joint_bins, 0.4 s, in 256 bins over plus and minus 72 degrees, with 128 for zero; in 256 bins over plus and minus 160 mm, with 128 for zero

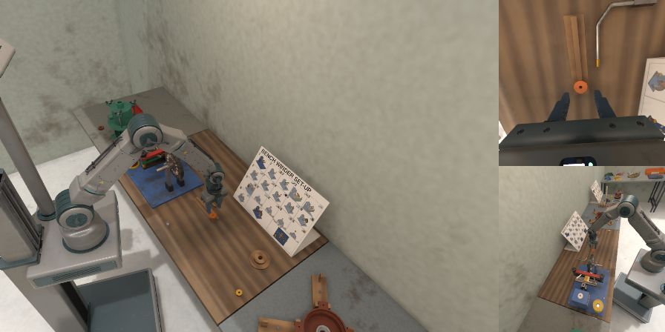R joints -8 41 -4 102 4 37 -107, 576 48 889, 0 0 -100, 94 33 0, 46. Torso joints 558. Base. Camera 325 -853 2033, 30 67 -68, 94 -33 9

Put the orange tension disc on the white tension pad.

127 133 127 129 130 122 126 106 129 128 128 128
